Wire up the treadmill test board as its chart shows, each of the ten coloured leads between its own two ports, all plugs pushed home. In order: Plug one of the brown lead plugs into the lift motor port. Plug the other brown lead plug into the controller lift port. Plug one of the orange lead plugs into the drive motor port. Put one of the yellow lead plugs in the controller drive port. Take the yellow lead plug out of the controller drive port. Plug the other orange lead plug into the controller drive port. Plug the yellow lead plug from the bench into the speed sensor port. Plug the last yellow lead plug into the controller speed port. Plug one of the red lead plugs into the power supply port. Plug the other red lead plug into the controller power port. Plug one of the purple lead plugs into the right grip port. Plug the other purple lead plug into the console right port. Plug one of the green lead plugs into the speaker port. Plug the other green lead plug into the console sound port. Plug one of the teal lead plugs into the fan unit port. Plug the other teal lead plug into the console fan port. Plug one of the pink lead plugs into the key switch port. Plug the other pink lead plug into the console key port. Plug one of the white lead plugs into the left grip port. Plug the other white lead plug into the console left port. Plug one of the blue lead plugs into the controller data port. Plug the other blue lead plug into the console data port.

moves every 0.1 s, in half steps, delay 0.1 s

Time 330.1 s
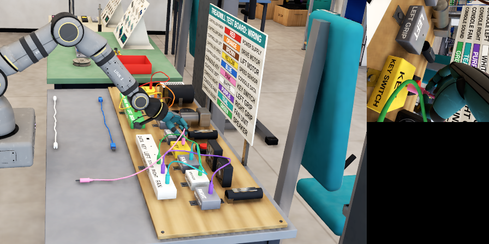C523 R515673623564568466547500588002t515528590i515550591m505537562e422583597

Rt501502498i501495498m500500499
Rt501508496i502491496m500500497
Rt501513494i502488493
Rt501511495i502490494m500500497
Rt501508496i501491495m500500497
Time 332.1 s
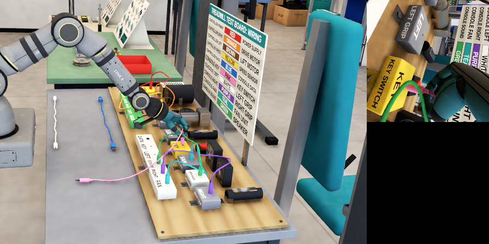C523 R515673623564568466547500588000t514531590i516544591m505537559e422583598

Rt501499500i500502500
Rt501495501i499507501m500500502
Rt501492500i499511500
Rt501493501i499510500m500500502
Rt500495500m500500502
Rt500498500m500500501
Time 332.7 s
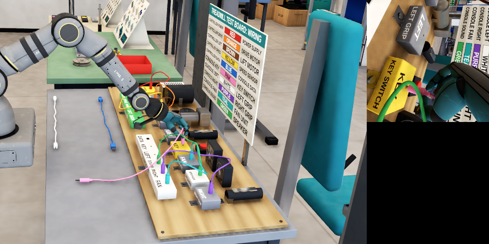C523 R515673623564568466547500588007t514525591i515553592m505537561e422583598

hold
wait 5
R501504498
R499508497
R500514496
R499516494
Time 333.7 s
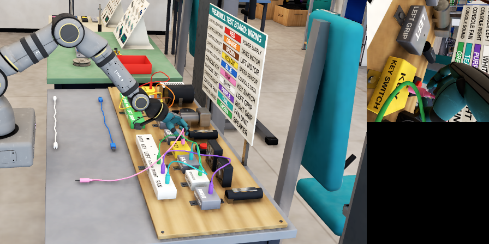C523 R515674623564568466547500588011t514523591i515556592m505537562e422584598

hold
R499506497
hold
Rt500502500i500498500
Rt500505500i500495500
